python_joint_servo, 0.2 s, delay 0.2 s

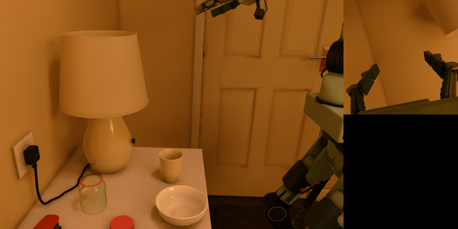R joints -42 -23 -22 133 -86 48 -77, 492 -65 1276, 82 -42 -40, 49 87 8, 118. Torso joints 366. Camera 566 958 1296, 3 -93 -35, -100 -4 1
arm.servo_j([-0.737, -0.407, -0.388, 2.327, -1.505, 0.839, -1.343])
arm.gripper.move(0.118)
torso.move(0.366)

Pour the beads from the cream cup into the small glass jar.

arm.servo_j([-0.759, -0.141, -0.324, 2.249, -1.337, 0.921, -0.842])
arm.gripper.move(0.098)
